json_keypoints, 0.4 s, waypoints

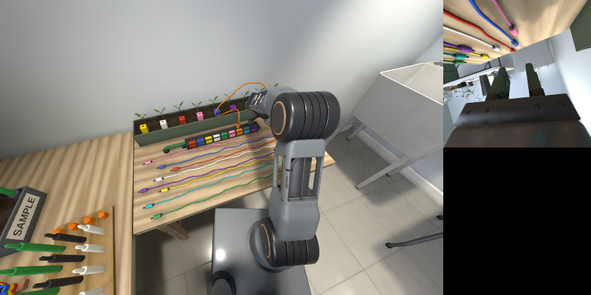R 563 -103 103, 18 -75 -64, 98 13 13, 32. Base. Head 1 53. Camera 14 168 603, 60 1 -80, 2 -100 0
{"arm": {"points": [541.2, -13.2, 180.4, 537.1, -106.0, 100.0, 588.6, -99.2, 106.6]}, "base": [0.0, 0.0, 0.000], "head": [0.017, 0.924]}

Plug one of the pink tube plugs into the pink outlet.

{"arm": {"points": [536.5, -6.4, 131.1, 542.0, -112.8, 69.9, 591.7, -96.3, 68.1]}}
